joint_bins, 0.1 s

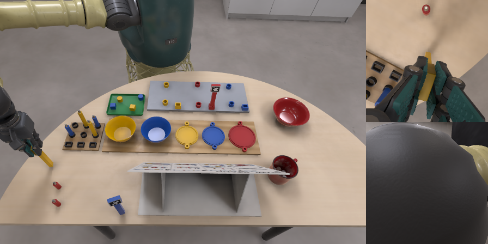R joints 156 76 29 99 -77 -92 23, 629 -625 143, 0 0 -100, -13 -99 0, 11. Torso joints 415. Camera 1148 -331 827, -53 24 -81, 36 93 4

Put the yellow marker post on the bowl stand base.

127 126 134 132 130 124 126 1 128
